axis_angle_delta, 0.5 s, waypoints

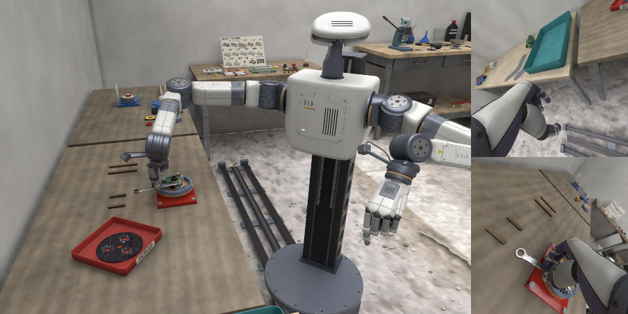R 483 -455 73, -2 3 -100, -61 -79 -1, 9, tips 15 33 125, 23 57 124, 6 57 125, -11 43 56, -22 42 51. L 500 271 163, 0 0 -100, -99 17 0, 32, tips 15 -14 124, 15 -79 126, 6 -43 74, -9 -40 66, -21 -39 60. Base. Camera 1263 345 705, -77 -47 -44, -52 86 -1

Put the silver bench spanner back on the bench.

right position: 0.3 0.6 -0.1; rotation: -0.55 0.44 0.71 4.7; gripper: 0.0; thumb: 0.3 2.2 -0.7; index: -0.1 -0.5 -0.2; middle: 0.0 -0.6 -0.3; ring: 0.0 0.0 0.0; little: 0.0 0.0 0.0
left position: 0.0 -0.1 0.0; gripper: 3.2; thumb: 0.0 0.1 0.0; index: 0.0 0.0 0.0; middle: 0.0 0.0 0.0; ring: 0.0 0.0 0.0; little: 0.0 0.0 0.0
base: 0.0 0.0 0.0
